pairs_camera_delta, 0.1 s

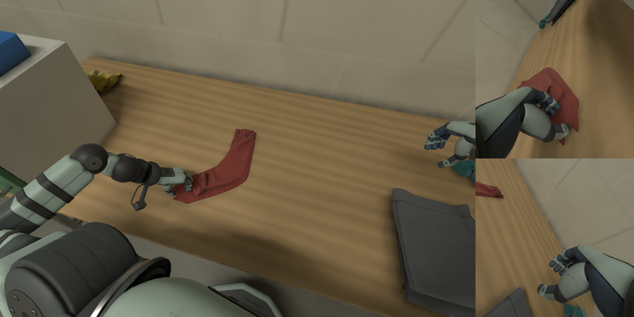R 440 -9 495, 0 59 81, 0 -81 59, 36, tips 13 15 104, 18 63 106, 3 63 105, -11 64 102. L -180 100 700, 0 58 82, -91 34 -24, 28, tips 13 -19 105, 18 -60 105, 3 -60 105, -11 -60 102. Base. Head 26 54. Camera 651, 0 -58 -82

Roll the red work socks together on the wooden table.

R: position x=+0 y=+0 z=+0 grip=+1 thumb thumb_x=+0 thumb_y=+0 thumb_z=+0 index index_x=+0 index_y=+0 index_z=+0 middle middle_x=+0 middle_y=+0 middle_z=+0 ring ring_x=+0 ring_y=+0 ring_z=+0 | L: position x=+0 y=+4 z=+6 rotation rx=+0.1 ry=+0.0 rz=+0.0 thumb thumb_x=+0 thumb_y=+0 thumb_z=+0 index index_x=+0 index_y=-1 index_z=+0 middle middle_x=+0 middle_y=-1 middle_z=+0 ring ring_x=+0 ring_y=-1 ring_z=+0 | base forward=+0 left=+0 turn_left=+0.0
